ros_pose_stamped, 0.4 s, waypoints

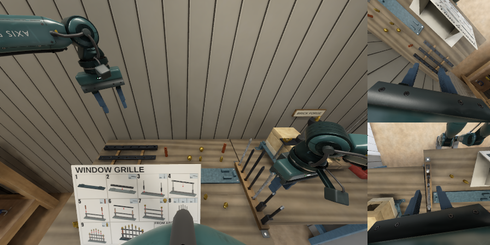R 304 -307 218, -1 1 -100, -19 98 1, 38. L 493 237 401, 3 -6 -100, -45 89 -7, 49. Base. Camera 116 0 615, 80 0 -60, 0 -100 0
right_pose: {position: {x: 0.3035, y: -0.3066, z: 0.2181}, orientation: {x: 0.097, y: -0.995, z: -0.003, w: 0.002}}
right_gripper: {position: 0.0381}
left_pose: {position: {x: 0.4925, y: 0.2372, z: 0.4011}, orientation: {x: -0.234, y: 0.972, z: -0.031, w: 0.009}}
left_gripper: {position: 0.0491}
base: {forward: 0.0000, left: 0.0000, turn_left: 0.000}

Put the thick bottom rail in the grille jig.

right_pose: {position: {x: 0.3036, y: -0.3070, z: 0.2075}, orientation: {x: 0.097, y: -0.995, z: -0.003, w: 0.001}}
right_gripper: {position: 0.0281}
left_pose: {position: {x: 0.5773, y: 0.2897, z: 0.3145}, orientation: {x: -0.446, y: 0.893, z: -0.057, w: 0.032}}
base: {forward: -0.0001, left: 0.0002, turn_left: 0.000}
